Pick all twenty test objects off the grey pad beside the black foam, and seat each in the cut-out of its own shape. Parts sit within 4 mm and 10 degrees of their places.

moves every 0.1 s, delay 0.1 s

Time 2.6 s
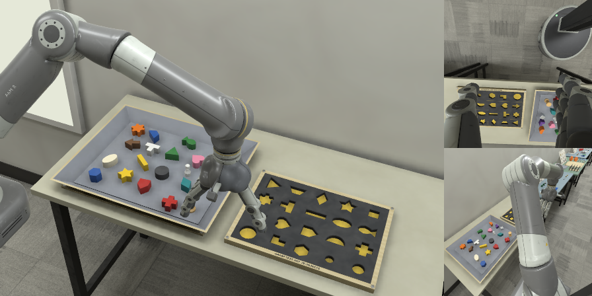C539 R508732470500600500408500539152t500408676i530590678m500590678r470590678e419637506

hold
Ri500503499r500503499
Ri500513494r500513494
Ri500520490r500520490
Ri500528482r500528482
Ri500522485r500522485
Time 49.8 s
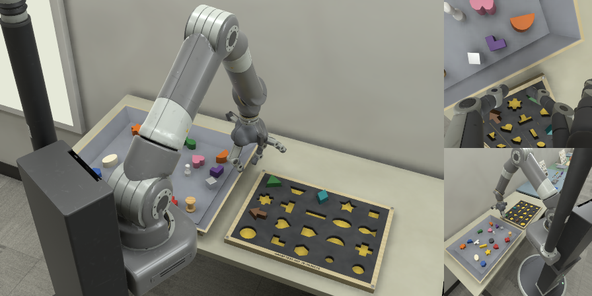C539 R521785578503600502580496560031t500471676i530625657m500526678r470624657e493638521

R440500508t500503499i500498502m500494498r500500501
R441500508t500503500i500499500m500499500r500500501
R443500508t500502500i500499501m500496499r500498502
R450501507500500501500t500504499i500496503m500494498r500495504
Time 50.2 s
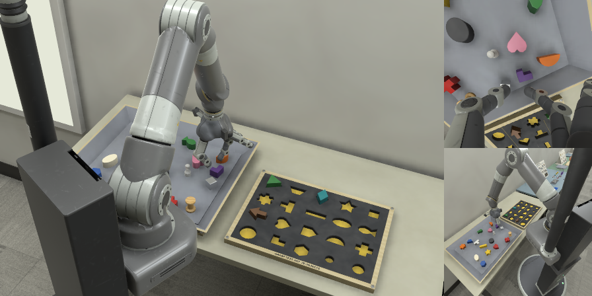C539 R494785583503600502580496560025t500473675i530623659m500522677r470625657e478636524

R460503505t500500501i500504496m500501501r500500499
R475505503i500503497m500503501r500503497
R487505502t500499501r500505496
R494504501
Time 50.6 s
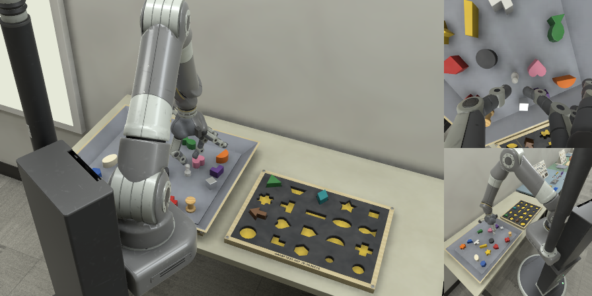C539 R479787586503600502580496560024t500474676i530624657m500522678r470620661e471637527

R498502501r500504496
R500501500r500502498
hold
hold
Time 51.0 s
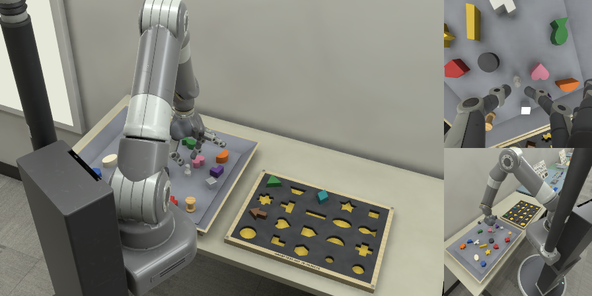C539 R478788586503600502580497560026t500474676i530624657m500523678r470624657e471638527

hold
R500503500
R500507499
R501512499
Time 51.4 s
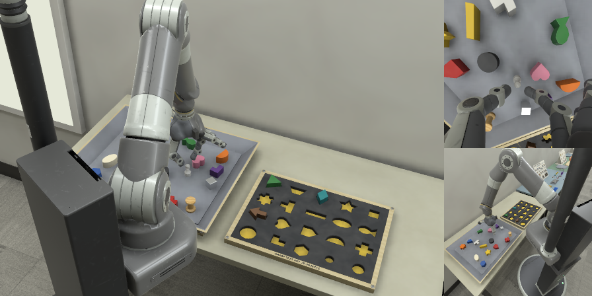C539 R478789586502600502580497560026t500474676i530624657m500523678r470625657e471639528

R501516500t500505500m500496500
R500515500
R500510500t500506500m500495500
Rt500506500m500495500
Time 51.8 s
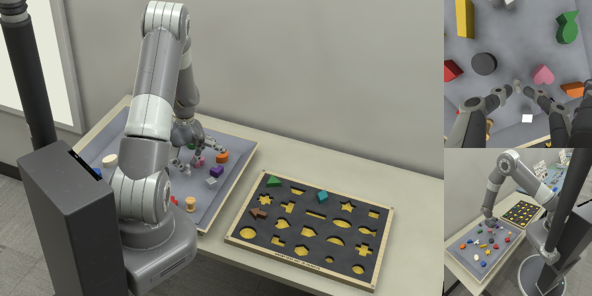C539 R478795586502600502580497560018t500478676i530624657m500520678r470625657e472643531

Rt500505500m500495500
Rt500505500m500495500
Rt500502499m500498499r500499501
R500498500t500503498i500495504m500496498r500495505
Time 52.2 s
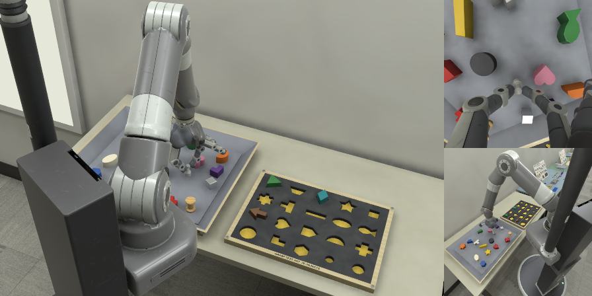C539 R478795586503600502580497560012t500481677i530624657m500517679r470625657e472643531

R500495500i500493506r500493506
R501487499t500504499i500493506m500493498r500493506
R502479498i500493505r500495504
R508476494i500493505r500496503
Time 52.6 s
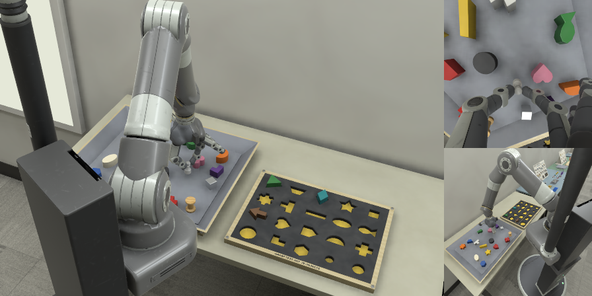C539 R479790585503600502580496560012t500482676i530617663m500517678r470617663e471639528

R515478488
R526486480i500496503m500494498r500497502
R535493473r500497502
R542498467
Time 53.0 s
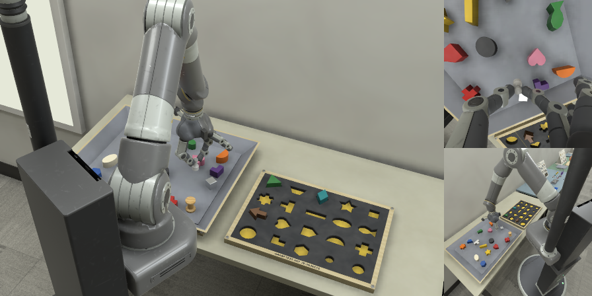C539 R489783577503600503580496560012t500482676i530611667m500517678r470614666e477632520

R545500464r500497502
R547500463
R547500463
R547499464
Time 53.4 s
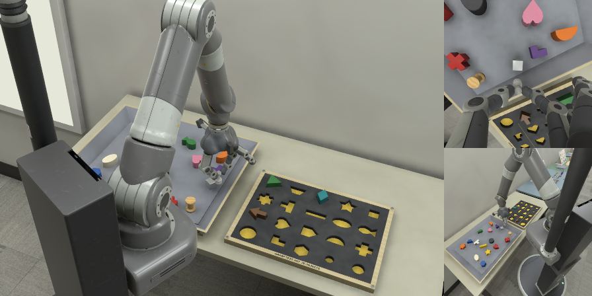C539 R509783560502600503580496560012t500482676i530611668m500517678r470611667e489629511

R547500463499501500500
R547500463
R547500464
R547500463
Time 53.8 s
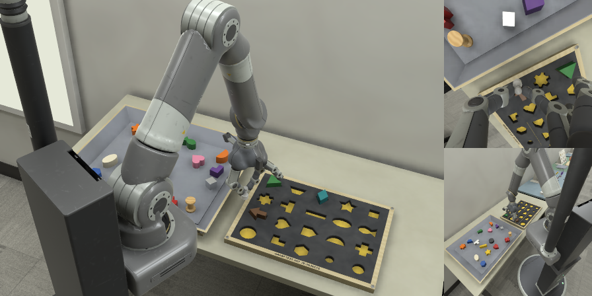C539 R530783543502600502580497560012t500482676i530611668m500517678r470611667e501628501

R546500463
R547500463e527502474
R547500463500500499500
R547500464
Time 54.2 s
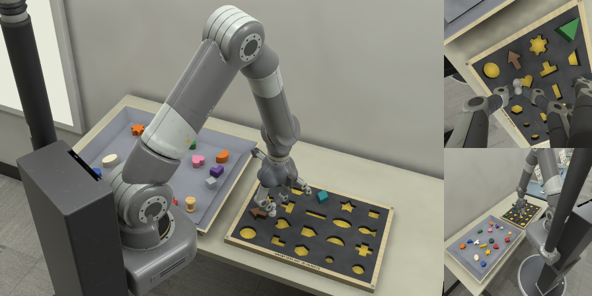C539 R551783525503600502580497560012t500482676i530611668m500517678r470611667e512629490

R546500463
R547500464
R546500464
R543502466
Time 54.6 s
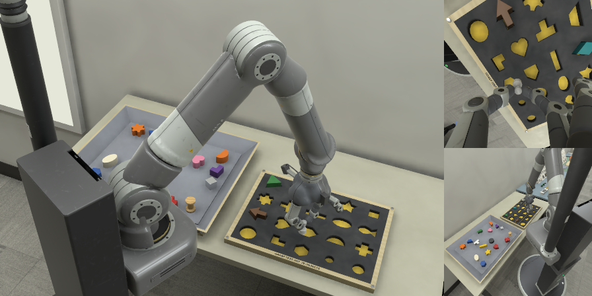C539 R571783508503600502580497560012t500482676i530611668m500517678r470611667e522632478

R538504470
R529509477
R520513485
R511515492
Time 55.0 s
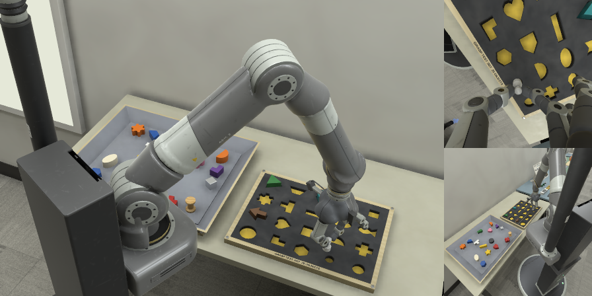C539 R584787497502600502580497560012t500482676i530611668m500517678r470611667e530638472

R504514497
R501509500
R499504500
hold
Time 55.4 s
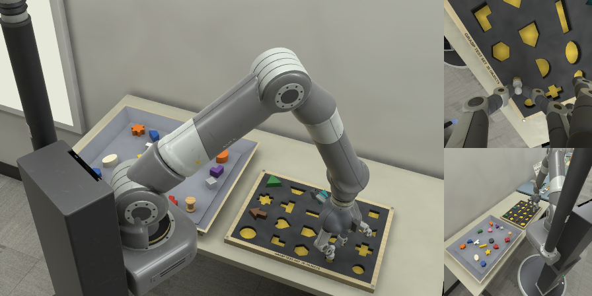C539 R585791496503600502580497560012t500482676i530611668m500517678r470611667e532641472

R500500500
hold
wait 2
R499502500
R500504501
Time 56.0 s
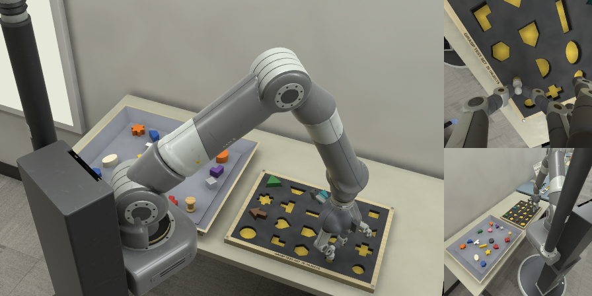C539 R585792496503600502580496560012t500482676i530611668m500517678r470611667e533641472

R500506501
R500507500
R499508499
R500507499
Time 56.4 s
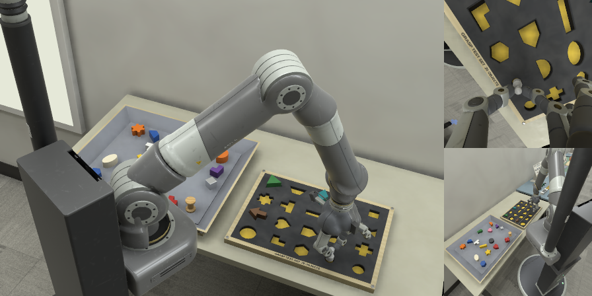C539 R585794497503600502580496560012t500482676i530611668m500517678r470611667e534643473

R500504500
R500502500
hold
hold
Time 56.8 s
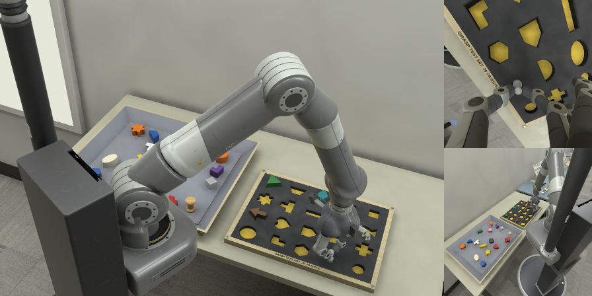C539 R585796497503600502580496560012t500482676i530611668m500517678r470611667e535644473

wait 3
Rt500502499m500497499
R500501500t500499500m500499500
Rt500498500m500502500
R500500500t500497500m500503500
R500498500t500496500m500504500
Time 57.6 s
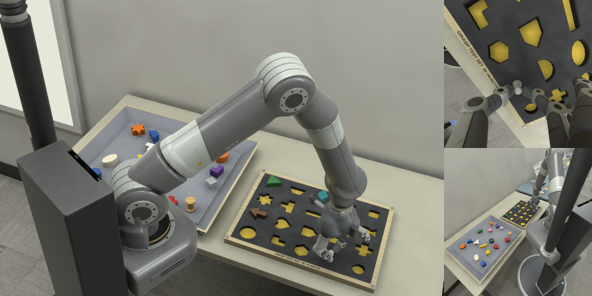C539 R585796497503600502580496560014t500480676i530611668m500518678r470611667e535644473

R500495500t500500499m500501500
R500489500t500493500i500507495m500507500r500506495
R500484500t500490500i500510493m500509500r500510493
R499485500i500511492r500511492
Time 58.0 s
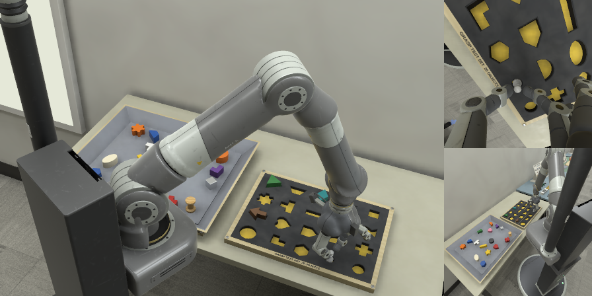C539 R585793497503600502580496560023t500476676i530614666m500522678r470613666e533641473

R498490501500499501500i500508494r500508494
R495495505500497500500i500504496
R489499510500494500500i500502498r500502498
R478500519500489500500i500503497
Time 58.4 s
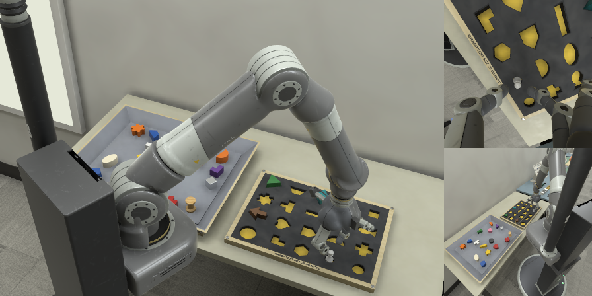C539 R583789498503600502578496562037t500468676i530622660m500529678r470623659e530639473

R469500526500484500500r500502498
R461500531500480500500r500503497
R457500535500478500500i500505496
R456500536500478500500
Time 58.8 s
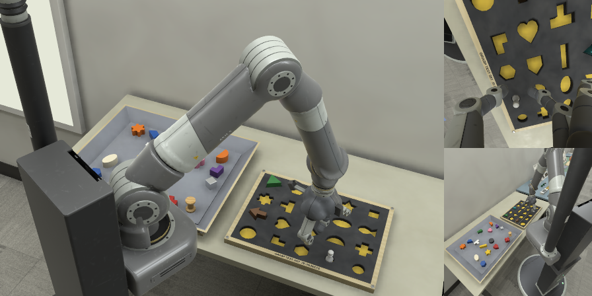C539 R569789511502600503559496581038t500468676i530622660m500529678r470622659e525635479

R455500537500478501500i500503497
R455500537500477501500r500504496
R455500536500477500500
R454500537500477500500
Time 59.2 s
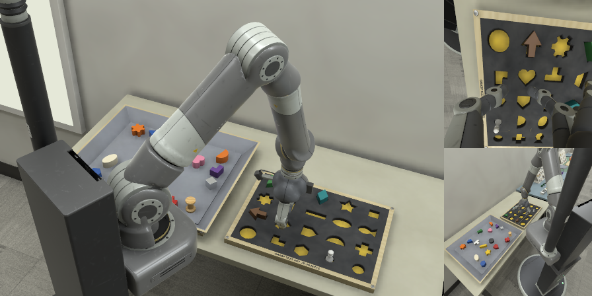C539 R549789528501600504527496596038t500468676i530625656m500529678r470622659e519633489

R455499537500477500500
R455500536500478500500
R455500536500478500500i500499501
R455500537500477501500
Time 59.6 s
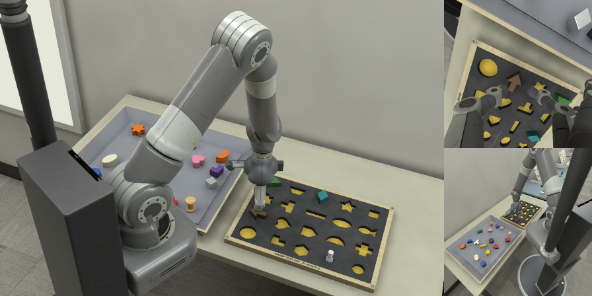C539 R529789545500600503492497600038t500468676i530625656m500529678r470622659e511633500

R456500537500477501500
R457500536500478500500
R457500534500479500500e490508519
R463501530501482500500e493509517
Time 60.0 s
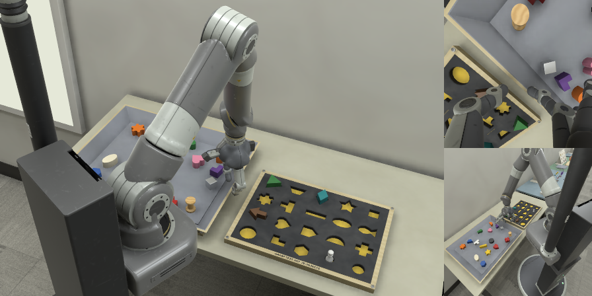C539 R510789562499600503457497590038t500468676i530624657m500529678r470622659e506636510

R472503523501486500500e493508515
R481505515500490501500e496508512
R489506509500495501500e498507509
R496505504501498500500e500504505
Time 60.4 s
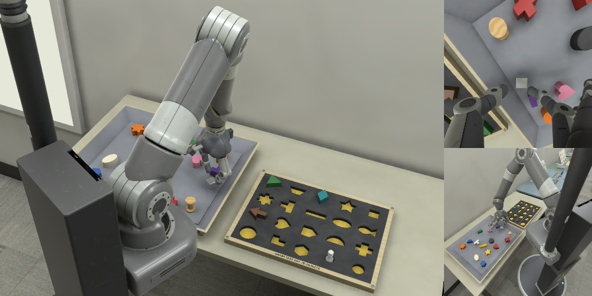C539 R499791571498600502440497580038t500468676i530624657m500529678r470622659e504640515

Re501502501
hold
R500500500
hold
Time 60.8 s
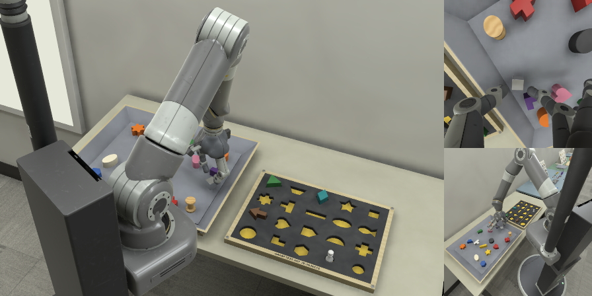C539 R498792572498600503440496580038t500468676i530624657m500529678r470622659e504640516

hold
R500503499
R500506499
R500511499
R500514500t500505500m500495500r500503498
